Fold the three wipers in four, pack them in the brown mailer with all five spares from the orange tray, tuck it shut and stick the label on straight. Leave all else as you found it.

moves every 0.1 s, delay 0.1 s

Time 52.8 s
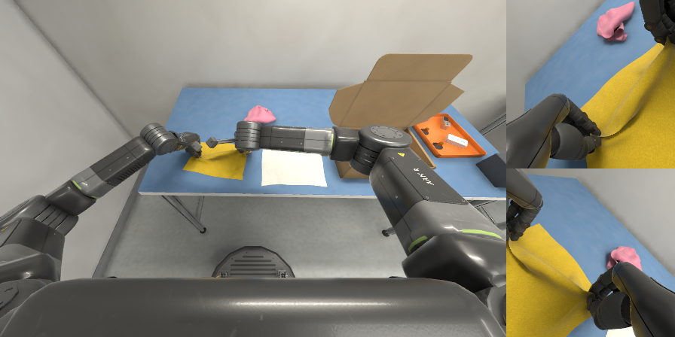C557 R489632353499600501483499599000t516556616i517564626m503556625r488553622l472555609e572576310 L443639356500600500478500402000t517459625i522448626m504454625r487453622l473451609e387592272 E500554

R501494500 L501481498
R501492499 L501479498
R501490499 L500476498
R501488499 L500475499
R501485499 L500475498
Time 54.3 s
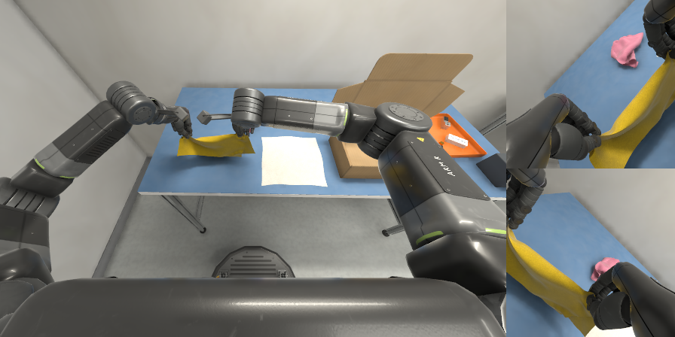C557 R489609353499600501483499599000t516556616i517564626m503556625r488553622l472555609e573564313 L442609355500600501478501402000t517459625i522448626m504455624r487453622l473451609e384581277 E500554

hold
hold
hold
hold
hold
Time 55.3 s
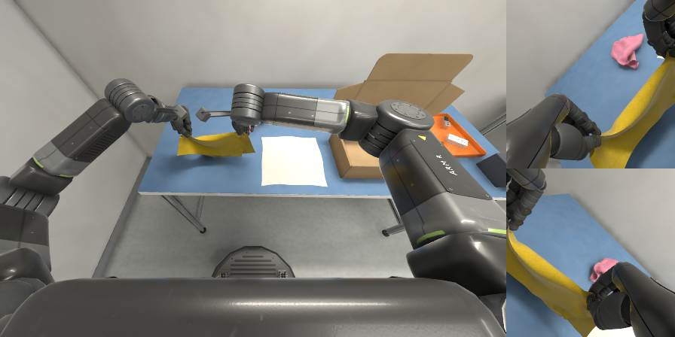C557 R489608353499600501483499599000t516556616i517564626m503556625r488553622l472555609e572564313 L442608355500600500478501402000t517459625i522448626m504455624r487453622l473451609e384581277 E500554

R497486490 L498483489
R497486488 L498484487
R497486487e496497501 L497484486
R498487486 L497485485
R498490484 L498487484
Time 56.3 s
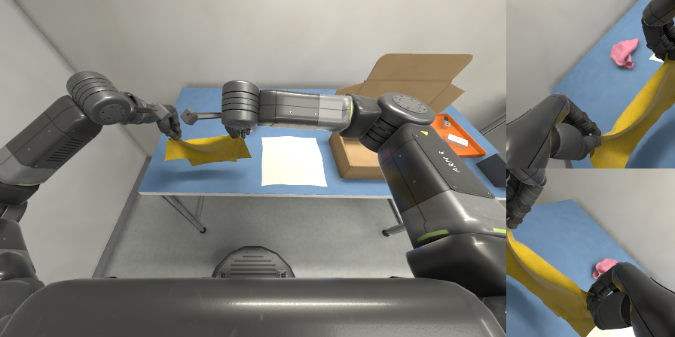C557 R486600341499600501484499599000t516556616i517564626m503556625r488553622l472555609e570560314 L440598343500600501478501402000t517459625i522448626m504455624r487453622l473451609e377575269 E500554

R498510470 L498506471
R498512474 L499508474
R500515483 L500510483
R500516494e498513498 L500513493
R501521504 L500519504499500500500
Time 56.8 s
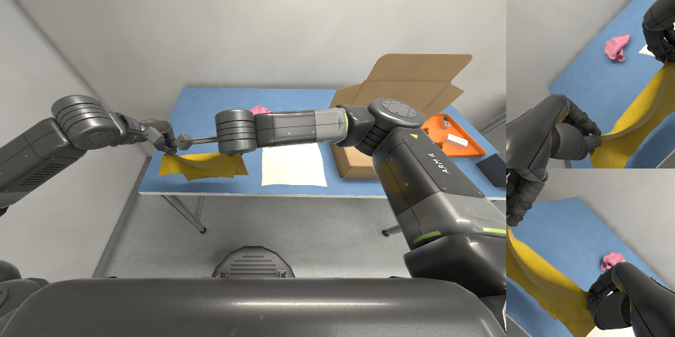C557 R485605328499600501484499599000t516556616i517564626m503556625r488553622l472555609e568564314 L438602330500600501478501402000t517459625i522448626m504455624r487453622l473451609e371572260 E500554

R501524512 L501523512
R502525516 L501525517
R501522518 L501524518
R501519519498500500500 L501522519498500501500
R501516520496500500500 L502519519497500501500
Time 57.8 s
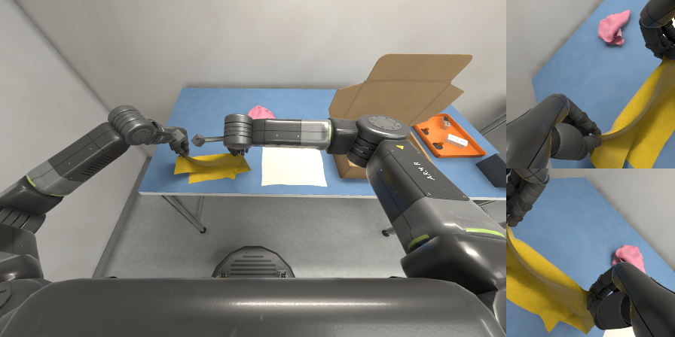C557 R485624343501600491484509598000t516556616i516565626m503556625r488553622l472555609e567571312 L438623345498600490478490403000t517459625i522448626m504455624r487453622l473451609e380584269 E500554

R500512518494500499500 L501514519494500501500
R501513517494500499500 L501514517495500501500
R501513516495500499500 L501514516495500502500
R501512516496500499500 L501513515495500502500e513501516
R501512515496500499500 L501512515496499501500
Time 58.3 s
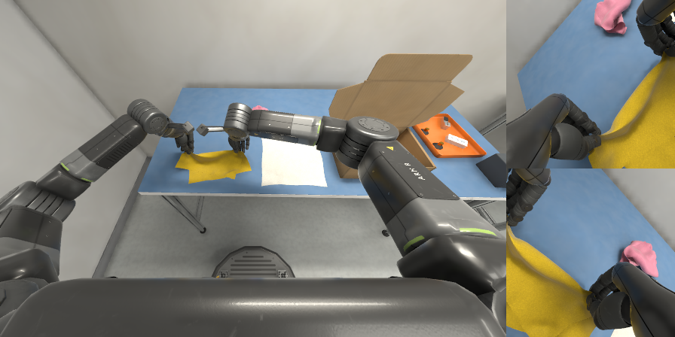C557 R485631352503598480484520597000t516556616i516565626m503555625r488553622l472555609e563573312 L438631354495598480479479405000t517458625i522447626m504455624r487453622l473451609e388587278 E500554

R500511513496500500500 L501510514496500501500
R501510512496500500500 L501510512496500501500
R501509511496500500500 L501509511496500501500
R502508509 L502508509497500501500
R501504505498500500500 L501504505
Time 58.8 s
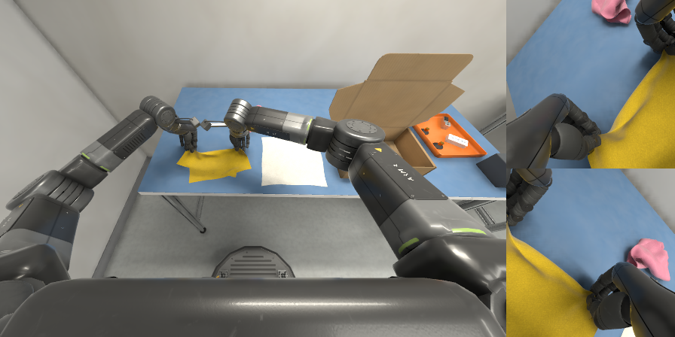C557 R485637359505596472484528595000t516556616i516564626m503555625r488553622l472555609e557574312 L438636361494596472479471406000t517458625i522447626m504455624r487453622l473451609e394588285 E500554

R501501501
hold
R501499499501501500500
R501499499
hold
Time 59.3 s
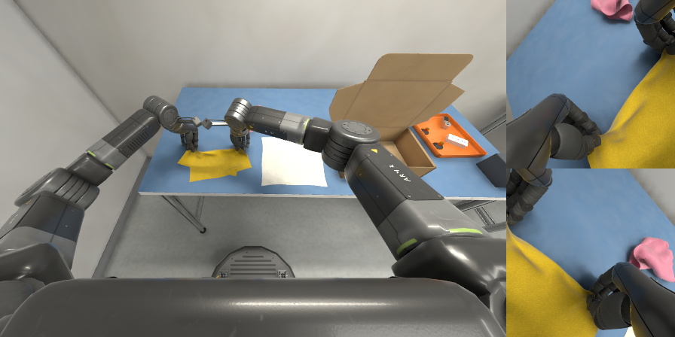C557 R485638360505596471484530594000t516556616i516564626m503555625r488553622l472555609e555575312 L438638362494595471479470407000t517458625i522447626m504455624r487453622l473451609e396588286 E500554

hold
R501497499 L501497499501500500500
R501492496504500503500 L501492496504500497500
R502486493508500506500 L500485492508500493500
R503481488511501509500 L499480488510500490500
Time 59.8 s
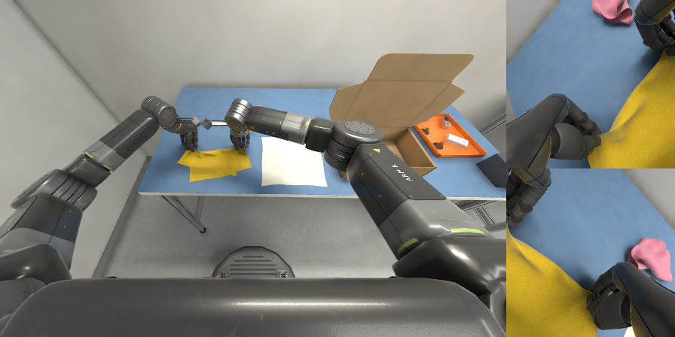C557 R485637359502597474484526595000t516556616i516565626m503555624r488553622l472555609e557575311 L438636361496596474479474406000t517458625i522447626m504455624r487453622l473451609e395588285 E500554

R502478485512501510500e531504496 L499477485511500489500
R502476483511501510500 L499474483511500490500
R502476482509501509500 L500472482509500491500
R502476481506501506500 L501471480506500493500
R501476479504500504500 L501470479503500495500
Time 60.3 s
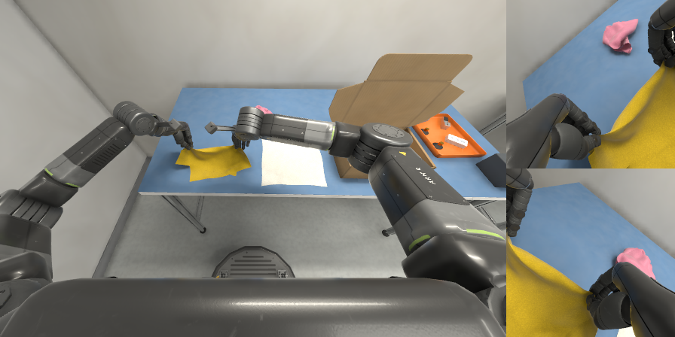C557 R485628354488599491483507598000t516556616i516564626m503555624r488553622l472555609e571575310 L438626356511599490476493403000t517458625i522447626m504455624r487453622l473451609e383586272 E500554

R501475478503500503500 L501470477502500496500
R502476477502500503500 L501470476501500497500
R502477475501500502500 L501471475501500497500
R502479475501500502500 L502473475501500498500
R501481476 L502475476
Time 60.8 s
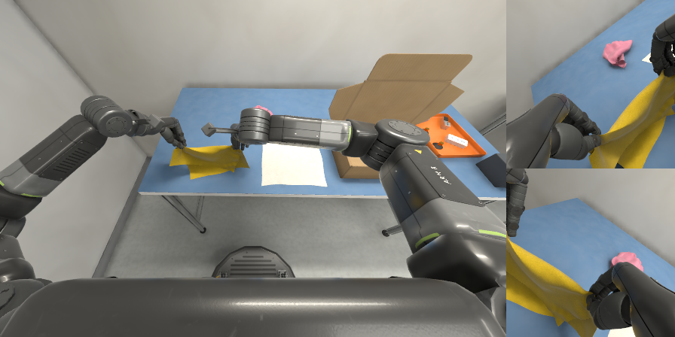C557 R485616344482598496484501599000t516556616i516564626m503555624r488553622l472555609e577573310 L438612345517598495476499403000t517458625i522447626m504455624r487453622l473451609e376580264 E500554

R501483477 L502477477500500499500
R501485479 L502479479
R501488483 L502483482
R501493489 L502489489
L501495495
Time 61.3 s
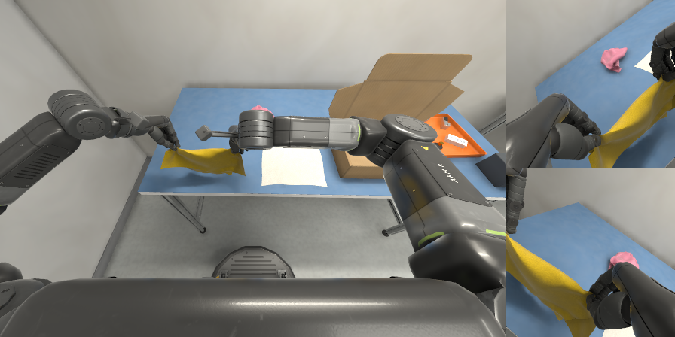C557 R485608333481598497484500599000t516556616i516564626m503555624r488553622l472555609e578570311 L439601334519598495476500403000t517458625i522447626m504455624r487453622l473451609e371574258 E500554

R501499499
hold
hold
hold
hold
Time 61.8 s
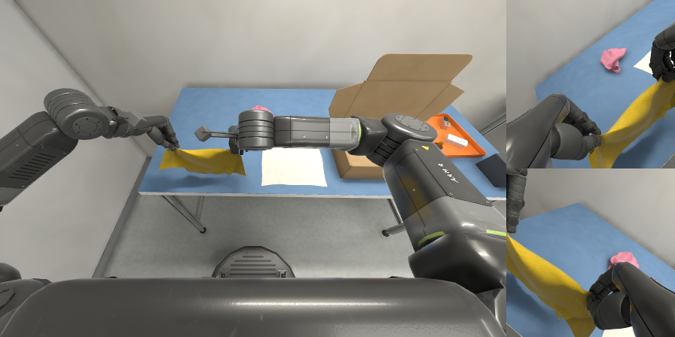C557 R485608333481598497484500599000t516556616i516564626m503555624r488553622l472555609e578569311 L439601334519598495476500403000t517458625i522447626m504455624r487453622l473451609e371573257 E500554

hold
B499506500
B498515500
B497527499
B496537499
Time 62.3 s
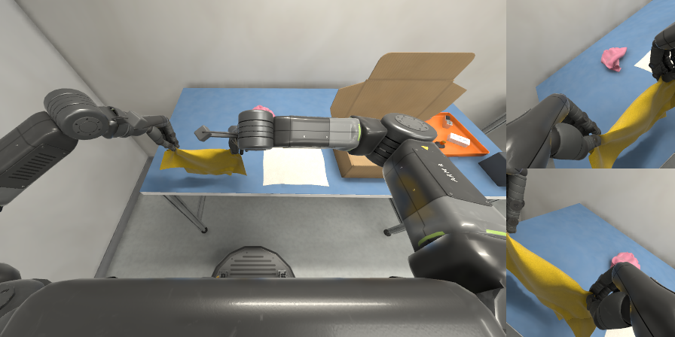C557 R484608333481598497484500599000t516556616i516564626m503555624r488553622l472555609e577569311 L438600334518598495476500403000t517458625i522447626m504455624r487453622l473451609e370573257 E500554

B495546499
B494553499
B494557499
B493560499
B493559499
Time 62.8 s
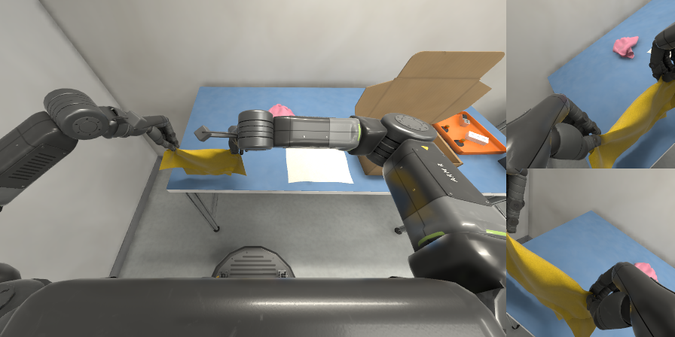C557 R485608333481598497484500599000t516556616i516564626m503555624r488553622l472555609e581569311 L439601334519598495476500403000t517458625i522447626m504455624r487453622l473451609e374573258 E500554

B494557499
B494553499
B495547499
B496538499
B497528499
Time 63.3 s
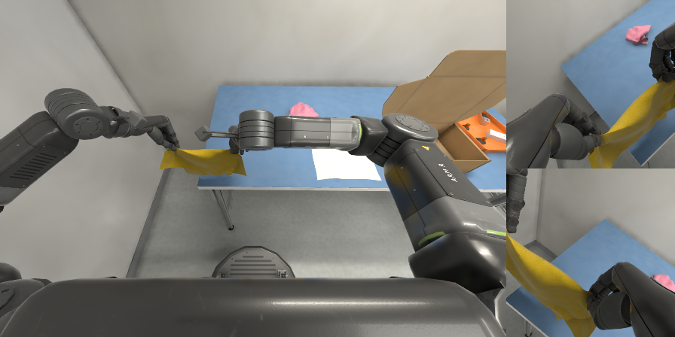C557 R486608333481598497484500599000t516556616i516564626m503555624r488553622l472555609e579569311 L440601334519598495476500403000t517458625i522447626m504455624r487453622l473451609e372573258 E500554

R503499500500500501500 B498517500
hold
hold
hold
hold
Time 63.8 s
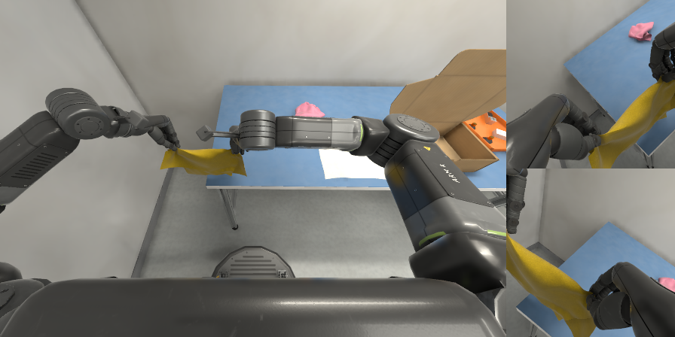C557 R486608333480598497484500599000t516556616i516564626m503555624r488553622l472555609e579570310 L440600334519598495476500403000t517458625i522447626m504455624r487453622l473451609e371573258 E500554

hold
hold
R501499499
hold
hold
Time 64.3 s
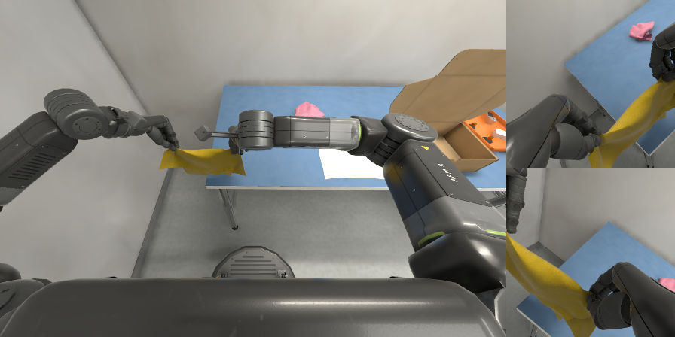C557 R485608333481598497484500599000t516556616i516564626m503555624r488553622l472555609e578570311 L439601334519598495476500403000t517458625i522447626m504455624r487453622l473451609e371573258 E500554

hold
hold
hold
hold
R506499494 L506499495
R512499489 L512499491
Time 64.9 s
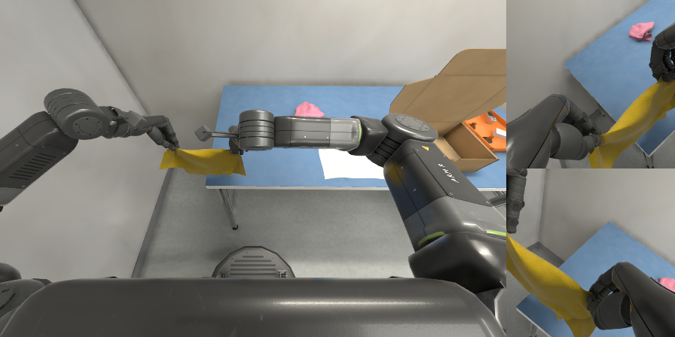C557 R485608333481598497483500599000t516556616i516564626m503555624r488553622l472555609e578570311 L439601334519598495476500403000t517458625i522447626m504455624r487453622l473451609e371573258 E500554

R517499485 L517499487
R518499484 L519498486
R519499483 L520498485
R520500482 L520499485
R522500482 L521500485
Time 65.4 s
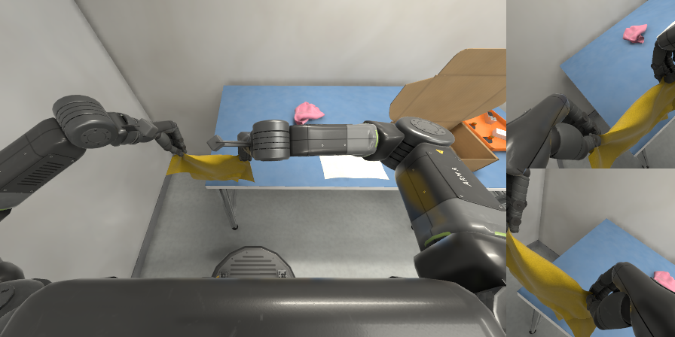C557 R493608326480598497484500599000t516556616i516564626m503555624r488553622l472555609e585570308 L447601328519598495476500403000t517458625i522447626m504455624r487453622l473451609e372575259 E500554

R522500483 L522500485
R523500484500499500500 L524499486
R524501485 L525499487
R525501486 L525500487
R525501488 L526501488
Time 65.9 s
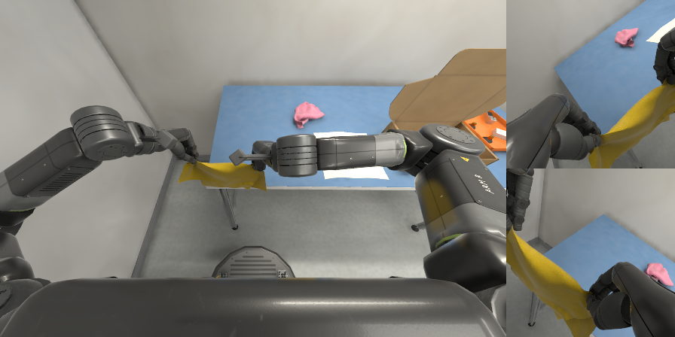C557 R504609318481598497483500599000t517556616i516564626m503555624r488553622l472555609e595570304 L458601321519598495476500403000t517458625i522447626m504455624r487453622l473451609e376579265 E500554

R525502490 L526501490
R527505492 L527503491
R529511493 L529509492
R530518494 L530515492
R526523495 L526521493
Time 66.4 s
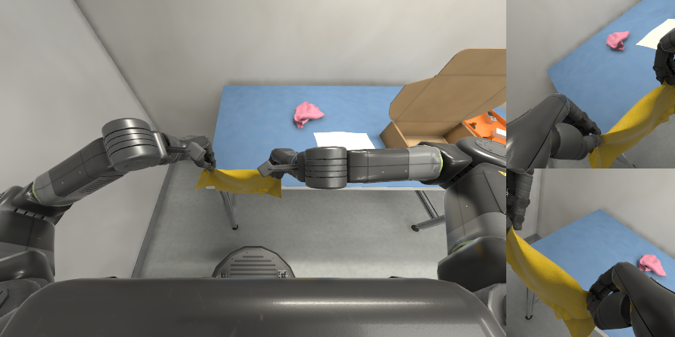C557 R517612314481598497483500599000t517556616i516564626m503555624r488553622l472555609e608570295 L471604317519598495476500403000t517458625i522447626m504455624r487453622l473451609e384586275 E500554

R519524497 L519523496
R510522502 L510524503
R504520507 L504524510
R500518512 L501524518
R500517515 L500524523
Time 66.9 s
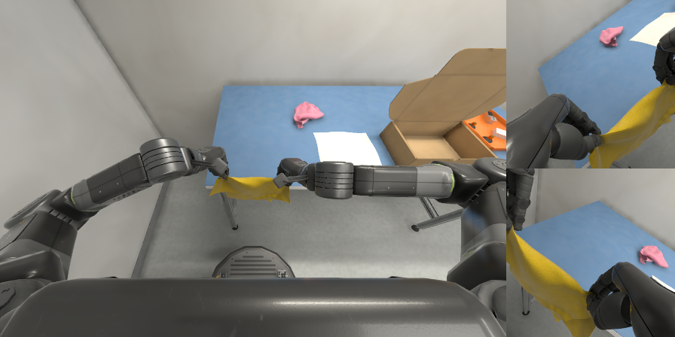C557 R523623315481598497483500598000t517556616i516564626m503555624r488553622l472555609e617574285 L478615318519598495476500403000t517458625i522447626m504455624r487453622l473451609e391594276 E500554

R500515517 L500523526
R500514516 L500522525
R500513515500501500500 L500519524
R500512514499502500500 L500517523500501500500e504501504
R500511514498502500500 L500516522499503500500
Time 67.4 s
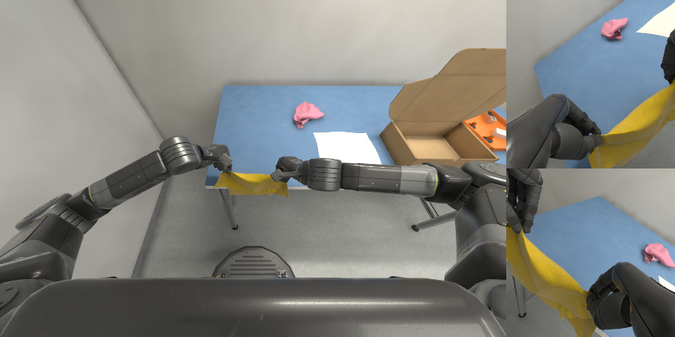C557 R523631323481598496483500599000t517556616i516564626m503555624r488553622l472555609e615577285 L478627330519598495476499403000t517458625i522447626m504455624r487453622l473451609e393598275 E500554

R499510513498502500500 L500515521498504500500
R500509513497503500500 L500514520497504501500
R500508512497504500500 L500512519497504501500
R500506512497504499500 L500511519497504501500
R499505511497504499500 L500510517497504501500
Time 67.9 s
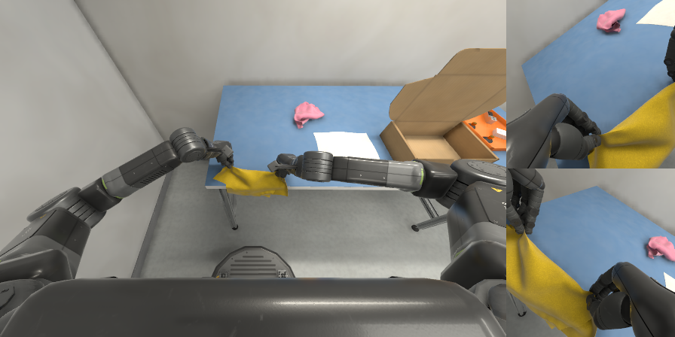C557 R523636329481598492488505599000t517556616i516564626m503555624r488553622l472555609e612578287 L478634341517598489469494405000t517458625i522447626m504455624r487453622l473451609e396597279 E500554

R500504510497503500500 L500508516497504501500
R500504508497503500500 L500506513498504501500
R500502505 L500504508
L500501503500501500500
hold
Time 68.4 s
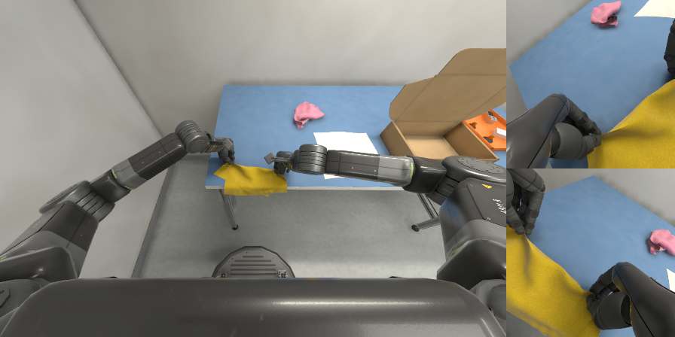C557 R523638333481597489493510599000t517556616i516564626m503555624r488553622l472555609e610579290 L478638347515598484464490407000t517458625i522447626m504455624r487453622l473451609e400597283 E500554

hold
hold
hold
hold
hold
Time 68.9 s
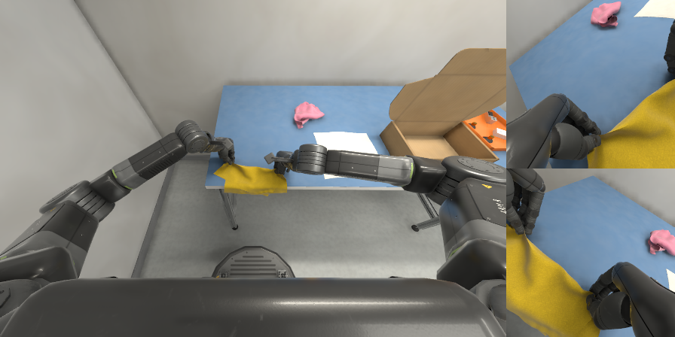C557 R523638333481598489493510599000t517556616i516564626m503555624r488553622l472555609e610579290 L478638347515598484464490407000t517458625i522447626m504455624r487453622l473451609e400597283 E500554

R499499499 L499499498
hold
hold
hold
hold
R500499500
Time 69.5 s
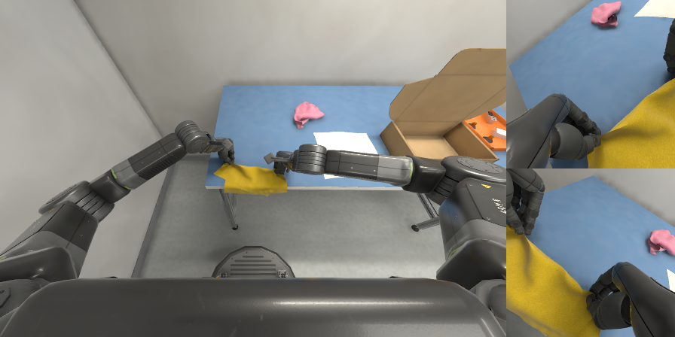C557 R523638333481598489493510599000t517556616i516564626m503555624r488553622l472555609e609579290 L477638347515598484464490407000t517458625i522447626m504455624r487453622l473451609e400597283 E500554

R500499502 L500499501
R500499504 L500499503
R500499506 L500499505
R500499508 L500499506
R500499509 L500498506
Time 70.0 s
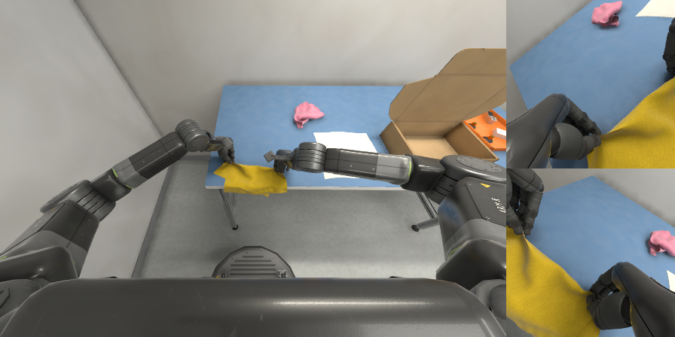C557 R523639335481598489493510599000t517556616i516564626m503555624r488553622l472555609e609579290 L477638348515598484464490407000t517458625i522447626m504455624r487453622l473451609e400597284 E500554

R500499508 L500498505
R499499504 L500499503
hold
hold
hold
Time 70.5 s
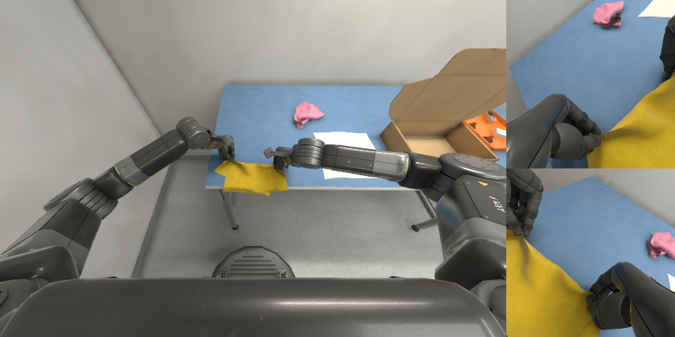C557 R523639338481598489493510599000t517556616i516564626m503555624r488553622l472555609e608578291 L477638350515598484464490407000t517458625i522447626m504455624r487453622l473451609e401597285 E500554

hold
hold
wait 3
R500499497
R500499495
R500499492
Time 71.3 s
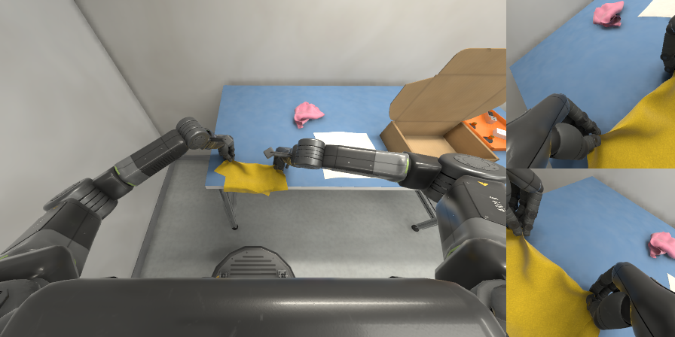C557 R523639337481598489493510599000t517556616i516564626m503555624r488553622l472555609e608578291 L477638350515598484464490407000t517458625i522447626m504455624r487453622l473451609e401597285 E500554

R500499492
R500499492
R500499494
R500499496
hold
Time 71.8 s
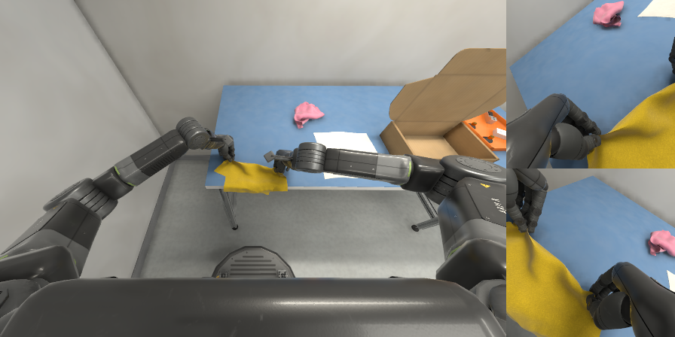C557 R523639334481598489493510599000t517556616i516564626m503555624r488553622l472555609e609579290 L477638350515598484464490407000t517458625i522447626m504455624r487453622l473451609e401597285 E500554

hold
hold
hold
Rt503514492i504475491m501492496r500501500l500501500 Lt504463478i496524488m501507495r500498500l499498500
Rt501499501i503484495m501499499r500506500l500506500 Lt501481491i498507497m500496499r500492500l499493500
Rt497480507i502497499m501509501r500511500l500510500 Lt498505499i499494499m499488500r500485500l499485501
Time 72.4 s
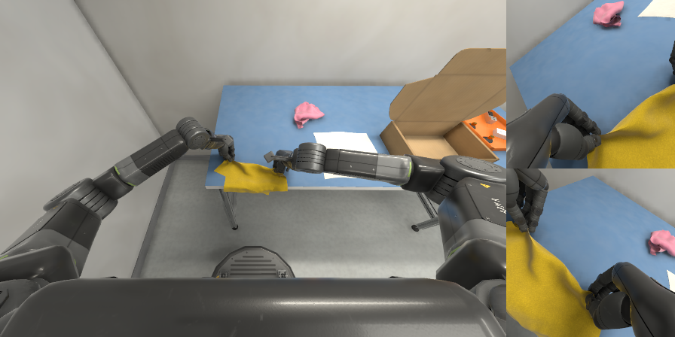C557 R523639334481598489493510599000t520556617i521564626m503552623r488554622l472556609e609579290 L477638350515598484464490407000t518458624i523446627m506453625r487452622l472450609e401597285 E500554

Rt495473508i499501499m500513502r500511500 Lt497514500i499490498m499483501r500482501l500485500
Rt496471507m500512502l500507500 Lt497518501i499489498m499483501r500489500
Rt499486502m500505500 Lt498512501i499492500m500490501l501494499
Rt500496500m500501500 Lt500504500m500497500
Rt500502500 Li500500501
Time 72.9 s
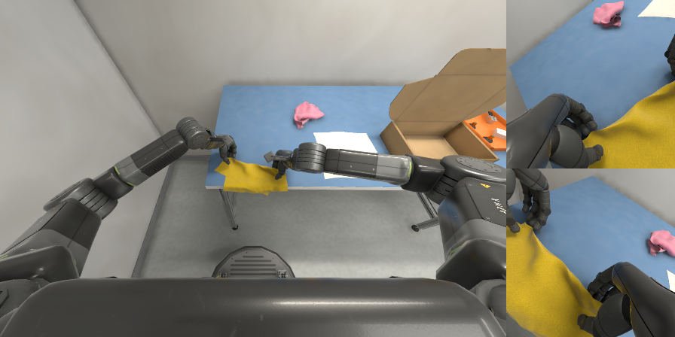C557 R523639334481598489493510599024t515526625i521565625m504566625r488566622l472567609e609579290 L477638350515598484464490407023t515472624i521434625m504434625r487434622l472434609e401597285 E500554

Lt500499500m500501500
hold
R500498499 L500498499
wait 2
L499498500
R500498499
hold
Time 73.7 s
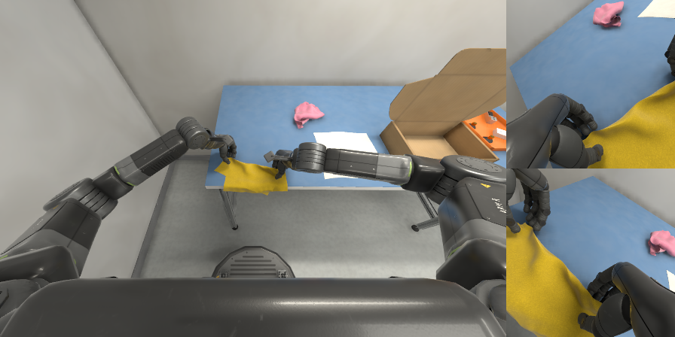C557 R523638334481598489493510599022t515528625i521565625m504565625r488566622l472568609e609579290 L477638350515598484464490407022t515472624i521434626m504435625r487434622l473432609e401596285 E500554

L500499499
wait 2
R501490501 L500490499
R501481502 L500481499
R501474503 L499475499
R501475503t500498500i500502500m500502500r500502500l501503500 L499478498t500503500i500498499m500497500r500497500l500497500
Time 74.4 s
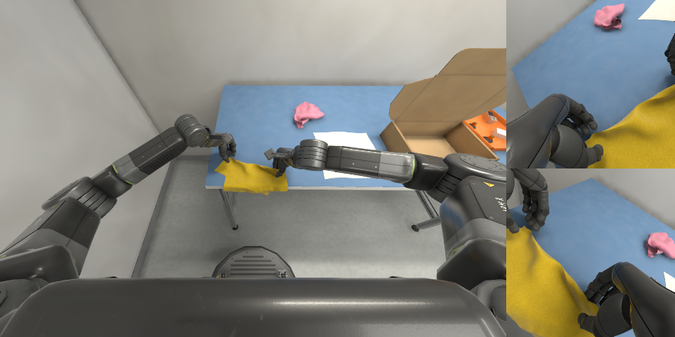C557 R523635335481598489493510599022t515528625i521565625m504565625r488566622l472568609e610577291 L477634351515598484464490407022t515472624i521434626m504435625r487434622l473432609e401595285 E500554

R502478502t500492500i500508500m500508500r500508500l501508500 L499483497t500508500i500492499m500492500r500491500l500492500
R503483500t500487500i500513500m500513500r500511500l500513500 L499489496501499500500t500513500i500487500m500487500r500488500l500488500
R504486498t500489500i500511500m500511500r500511500 L499493493503498499500r500489500
R504487498l500506500 L499494490505498498500m500494500l500494500
R504487497 L498495486508497497500
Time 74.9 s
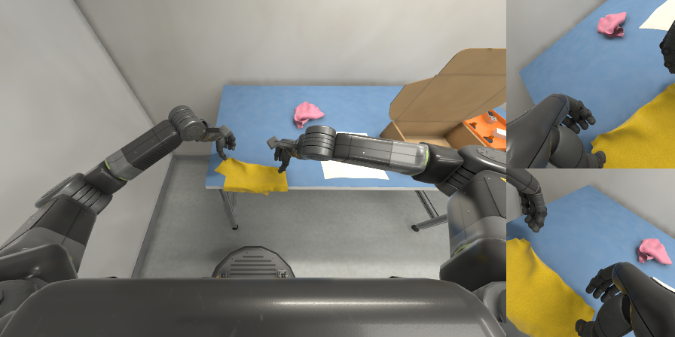C557 R524625336481598489493510599045t515517625i521577625m504577625r488577622l472580609e611572291 L477627349516598486465492407045t515483624i521423626m504423625r487423622l473421609e399593286 E500554

R504488497 L497495483511496497500
R506489496 L497496479513495496500e482506476
R507490496 L498496476515494495500
R507491495 L498498473516493495500
R507491496 L499498472517493495500
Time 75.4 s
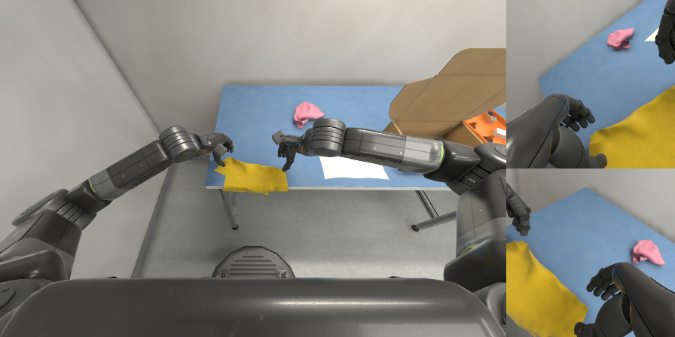C557 R527620334481598489493510599049t515515625i521579625m504579625r488579622l473582610e614569290 L476625342522597506472512405049t515485624i521421626m504421625r487420622l473418609e392596275 E500554

R507492495 L499498472518493495500
R507492495 L499499473518493495500
R507493495 L499500474518493497500
R507493496 L499501476517494498500
R506493496 L500503478516494498500
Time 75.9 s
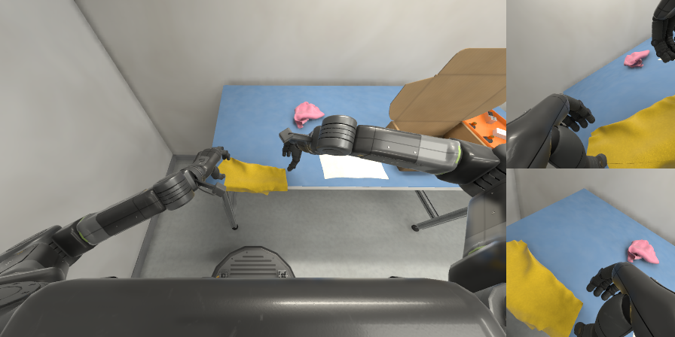C557 R530617333481598489493510599049t515515625i521579625m504579625r488579622l473582610e617567287 L476624331527590534484539409049t515485624i521421626m504421625r487420622l473418609e388605257 E500554

R507493496 L500505479515494499500
R507494497 L500507479515494499500e507514462
R507494497 L500509479516494500500e508512462
R506494497 L500511480515495500500
R506495496 L500514481515495500500
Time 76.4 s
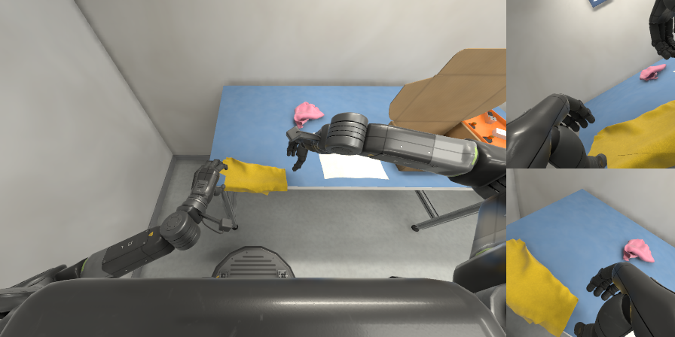C557 R534614331481598489493510599049t515515625i521579625m504579625r488579622l473582610e620565285 L475627320523575562495564424049t515485624i521421626m504421625r487420622l473418609e391613238 E500554

R505495497 L500514483515495500500
R505495498 L500515485515496500500
R505496498 L500514488514496500500
R504497498 L500515491513497501500
R503497499501500500500 L500515493513498501500
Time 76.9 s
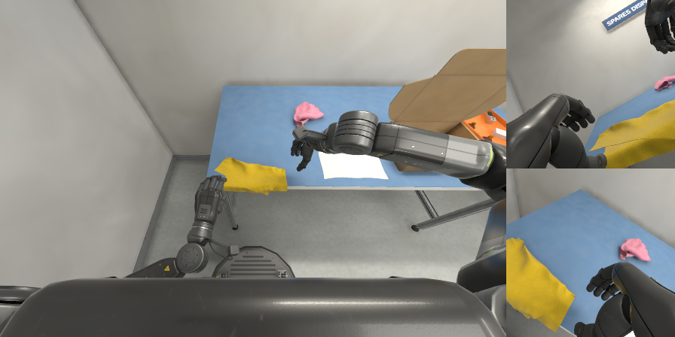C557 R537611330481598489493510599049t515515625i521579625m504579625r488579622l473582610e622564282 L475633313518557580500581442049t515485624i521421626m504421625r487420622l473418609e396617224 E500554

R503497499502500500500 L500515496513499501500
R503497499504500500500 L500516497512499500500
R502498498507501500500 L500516498511499500500
R502498498509501501500 L499517498510499500500
R501498498509501501500 L499516499510499501500
